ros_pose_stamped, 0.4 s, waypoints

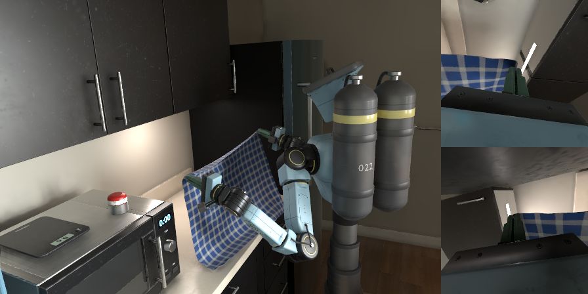R 436 187 1288, 81 52 26, 21 15 -97, 2. L 8 646 1257, 82 54 22, -19 -10 98, 2. Camera -1141 861 1678, 93 -27 -26, -30 -95 -7
right_pose: {position: {x: 0.4364, y: 0.1865, z: 1.2884}, orientation: {x: -0.531, y: 0.295, z: -0.375, w: 0.700}}
right_gripper: {position: 0.0018}
left_pose: {position: {x: 0.0080, y: 0.6455, z: 1.2567}, orientation: {x: 0.292, y: 0.554, z: 0.682, w: 0.378}}
left_gripper: {position: 0.0019}

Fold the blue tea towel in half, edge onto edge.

right_pose: {position: {x: 0.4337, y: 0.1828, z: 1.2938}, orientation: {x: -0.529, y: 0.293, z: -0.376, w: 0.702}}
right_gripper: {position: 0.0000}
left_pose: {position: {x: 0.0046, y: 0.6426, z: 1.2610}, orientation: {x: 0.292, y: 0.552, z: 0.684, w: 0.377}}
left_gripper: {position: 0.0000}
